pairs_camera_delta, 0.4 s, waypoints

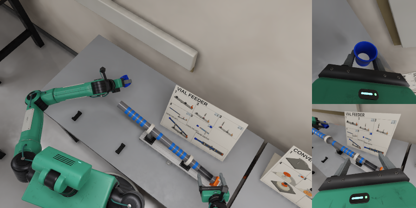R 244 327 1208, -4 -55 83, 100 -2 3, 90. L -174 -126 1547, 56 -19 80, 80 -13 -59, 52. Base. Camera 1517, 1 -42 -91

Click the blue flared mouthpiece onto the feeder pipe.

R: position x=+0 y=+0 z=+0 rotation rx=+0.0 ry=+0.1 rz=+0.0 | L: position x=-44 y=+64 z=-100 rotation rx=-19.3 ry=+8.2 rz=-14.9 grip=-10 | base forward=+0 left=+0 turn_left=+0.0
